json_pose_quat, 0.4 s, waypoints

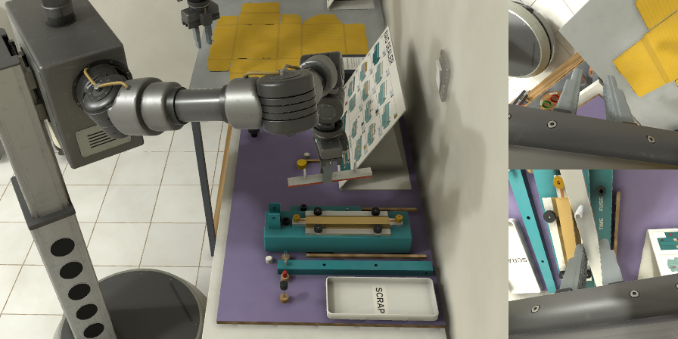R 488 -402 988, 0 0 -100, 36 93 0, 17. L 510 341 985, 0 0 -100, 99 11 0, 28. Base. Camera -142 -1332 1973, 33 68 -65, 88 -47 -6
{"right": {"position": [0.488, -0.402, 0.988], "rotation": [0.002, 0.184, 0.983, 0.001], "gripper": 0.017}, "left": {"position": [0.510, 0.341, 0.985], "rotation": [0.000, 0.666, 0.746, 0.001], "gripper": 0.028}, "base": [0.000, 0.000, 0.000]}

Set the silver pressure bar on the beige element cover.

{"right": {"position": [0.504, -0.448, 0.937], "rotation": [0.001, 0.269, 0.963, 0.002], "gripper": 0.000}, "left": {"position": [0.510, 0.340, 0.985]}}
